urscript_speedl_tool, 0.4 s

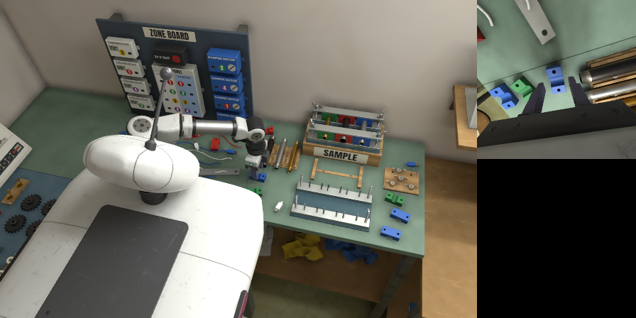R -20 1139 893, 0 100 0, 36 0 93, 46. Base. Camera 2034, -6 76 64, 100 8 0

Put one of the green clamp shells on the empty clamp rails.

speedl(in_tool([0.000, 0.000, 0.056, 0.01, 0.02, 0.00]), a=5)
rq_move(149)
set_base([0.000, 0.000, 0.000])
